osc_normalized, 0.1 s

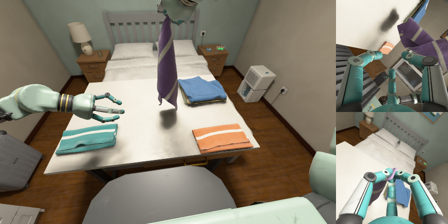R 612 -88 1345, 91 13 -40, 12 -99 -3, 0, tips 0 -7 147, 0 9 144, -7 3 148. L 472 141 1059, 20 -82 -54, 94 0 34, 50, tips 0 33 146, 29 -17 146, -29 -16 146. Base. Head -8 48. Camera 104 -10 1432, 66 -9 -74, -14 -99 0

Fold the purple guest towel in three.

[0.000, 0.000, 0.000, 0.000, 0.000, 0.000, 0.41, 0.000, 0.000, 0.000, 0.000, 0.000, 0.000, 0.000, 0.000, 0.000, 0.000, 0.000, 0.000, 0.000, 0.000, 0.000, 0.30, 0.000, 0.000, 0.000, 0.000, 0.000, 0.000, 0.000, 0.000, 0.000, 0.000, 0.000, 0.000, 0.000, 0.000]
